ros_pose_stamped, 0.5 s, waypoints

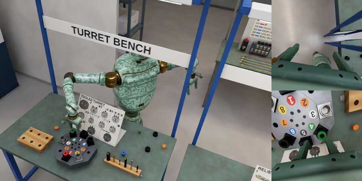R 173 -601 181, 0 -2 -100, -82 -57 1, 51. L 337 368 330, 31 11 -94, 30 -95 -1, 110. Base. Camera 1364 -877 1511, -65 43 -63, 50 86 7
right_pose: {position: {x: 0.1730, y: -0.6013, z: 0.1809}, orientation: {x: 0.885, y: -0.465, z: 0.002, w: 0.008}}
right_gripper: {position: 0.0514}
left_pose: {position: {x: 0.3375, y: 0.3677, z: 0.3301}, orientation: {x: -0.975, y: -0.148, z: -0.164, w: 0.030}}
left_gripper: {position: 0.1100}
base: {forward: 0.0000, left: 0.0000, turn_left: 0.000}

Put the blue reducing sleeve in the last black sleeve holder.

right_pose: {position: {x: 0.3105, y: -0.4643, z: 0.1581}, orientation: {x: 0.923, y: -0.384, z: 0.002, w: 0.005}}
left_pose: {position: {x: 0.3382, y: 0.3676, z: 0.3298}, orientation: {x: -0.975, y: -0.148, z: -0.163, w: 0.030}}
base: {forward: -0.0001, left: 0.0000, turn_left: 0.000}
